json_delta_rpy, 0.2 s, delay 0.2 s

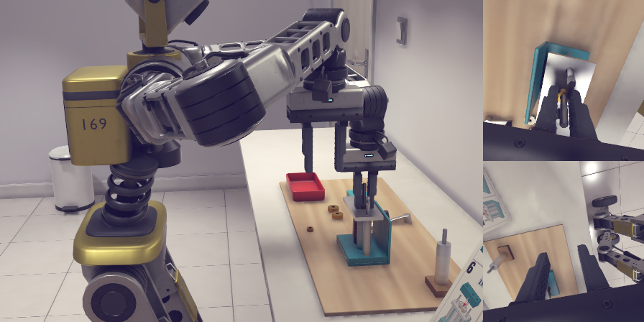R 317 -266 293, 0 0 -100, -100 0 0, 37. L 449 -23 130, 0 0 -100, -100 1 0, 15. Base. Camera 140 -1178 581, 5 96 -29, 100 -6 -3

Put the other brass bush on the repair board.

{"left": {"position": {"x": 0.1, "y": 1.1, "z": 37.7}, "grip": 0.00}}
